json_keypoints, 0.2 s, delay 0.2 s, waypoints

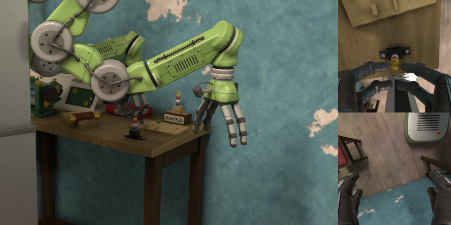R 347 -370 981, 0 0 -100, 0 100 0, 126, tips 18 -74 147, 18 74 147, -18 74 147, -18 -74 147. L 418 160 898, 0 0 -100, 16 -99 0, 18, tips 18 17 130, 18 -17 130, -18 -11 131, -18 12 131. Base. Camera -628 -1428 1395, 59 77 -24, 80 -60 3
{"right": {"points": [347.2, -370.1, 1101.3, 347.0, -443.2, 981.3, 347.1, -297.1, 981.3], "thumb": [18.4, -73.8, 146.7], "index": [18.4, 73.7, 146.7], "middle": [-18.4, 73.7, 146.7], "ring": [-18.4, -73.7, 146.7]}, "left": {"points": [418.3, 160.2, 1017.8, 421.0, 141.5, 897.8, 414.9, 178.8, 897.8], "thumb": [18.4, 16.7, 130.5], "index": [18.4, -17.1, 130.5], "middle": [-18.4, -10.6, 131.1], "ring": [-18.4, 12.0, 130.8]}, "base": [0.0, 0.0, 0.000]}

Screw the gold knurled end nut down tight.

{"right": {"points": [346.9, -370.7, 1100.7, 346.9, -443.8, 980.7, 346.9, -297.7, 980.6]}, "left": {"points": [427.5, 147.7, 1017.9, 444.7, 138.3, 897.9, 409.5, 156.4, 898.0], "thumb": [18.4, 18.2, 130.4], "index": [18.4, -17.5, 130.5], "middle": [-18.4, -17.3, 131.0], "ring": [-18.4, 17.6, 130.7]}, "base": [-0.1, 0.1, 0.000]}
